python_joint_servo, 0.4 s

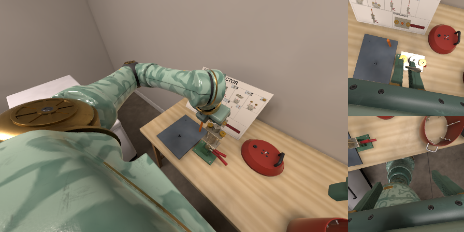R joints 145 42 -105 129 161 -101 111, 306 -150 429, 0 0 -100, 0 -100 0, 110. L joints 79 45 -70 139 101 -126 -54, 420 157 290, 50 -2 -87, -4 -100 0, 12. Torso joints 348. Base. Camera 118 56 622, 47 47 -75, 71 -70 0
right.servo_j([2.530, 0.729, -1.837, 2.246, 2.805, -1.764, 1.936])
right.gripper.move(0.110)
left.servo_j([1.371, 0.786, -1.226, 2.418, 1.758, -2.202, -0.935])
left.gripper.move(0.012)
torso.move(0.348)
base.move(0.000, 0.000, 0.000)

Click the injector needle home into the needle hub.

right.servo_j([2.530, 0.731, -1.836, 2.247, 2.805, -1.764, 1.936])
left.servo_j([1.418, 0.715, -1.292, 2.431, 1.789, -2.249, -0.815])
left.gripper.move(0.000)
